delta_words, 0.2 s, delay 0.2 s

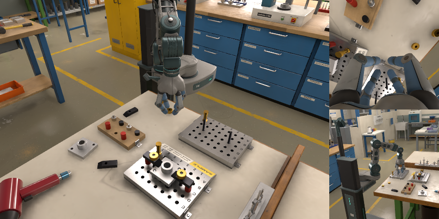R 28 568 773, 1 100 1, 83 -1 55, 33, tips 0 -26 158, 26 0 157, 0 26 157, -26 0 157. Base. Camera 703, 0 60 80, 100 0 0

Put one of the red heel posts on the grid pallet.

R left 107 down 2 near 33 cw 13 tipleft 1 open 1t500500499i500500500m500500500r500500499 B500500500
